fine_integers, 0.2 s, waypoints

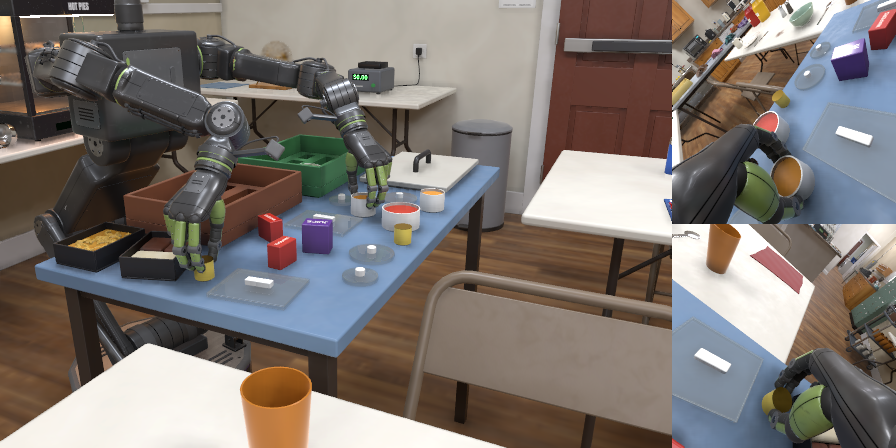R 649 -334 34, 0 -2 -100, 22 -97 2, 25, tips 16 27 124, 24 67 125, 7 68 126, -10 40 64, -21 39 58. L 665 79 35, 0 0 -100, -95 30 0, 45, tips 15 -15 125, 24 -76 125, 6 -75 125, -10 -40 63, -21 -39 57. Base. Camera 1377 -911 417, -59 74 -34, 78 62 -1
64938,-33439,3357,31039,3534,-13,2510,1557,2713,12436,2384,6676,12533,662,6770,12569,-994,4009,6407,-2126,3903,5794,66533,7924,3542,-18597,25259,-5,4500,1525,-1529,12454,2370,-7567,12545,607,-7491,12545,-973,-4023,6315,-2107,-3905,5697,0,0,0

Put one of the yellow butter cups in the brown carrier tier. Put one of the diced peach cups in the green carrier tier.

64849,-33368,4397,31040,3535,-10,1010,1639,4186,12072,2282,6077,12387,645,5936,12287,-993,4008,6118,-2028,4003,5504,66461,7887,4650,-18596,25258,-9,3000,1628,-3698,12062,2268,-6360,12361,611,-6296,12248,-975,-4028,6111,-2035,-4007,5426,4,-4,0
